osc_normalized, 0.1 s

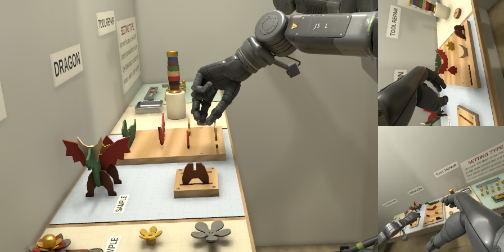R 291 -30 368, 9 89 -45, 99 -14 -8, 96, tips 15 -12 123, 21 106 124, 4 106 125, -13 107 122, -28 104 102. L 468 394 86, 40 45 -80, -75 66 -1, 16, tips 15 -31 125, 24 -62 125, 7 -62 125, -10 -40 66, -21 -39 59. Base. Camera 301 1262 325, 22 -94 -28, -98 -21 -6

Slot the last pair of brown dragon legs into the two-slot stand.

[0.000, 0.000, 0.000, 0.000, 0.000, 0.000, -1.00, 0.000, 0.000, 0.000, 0.000, 0.000, 0.000, 0.000, 0.000, 0.000, 0.000, 0.000, 0.000, 0.000, 0.000, 0.000, 0.011, -0.136, -0.008, 0.005, 0.007, 0.168, 0.66, 0.000, 0.000, 0.000, 0.000, 0.000, 0.000, 0.000, 0.000, 0.000, 0.000, 0.000, 0.000, 0.000, 0.000, 0.000, 0.000, 0.000, 0.000]
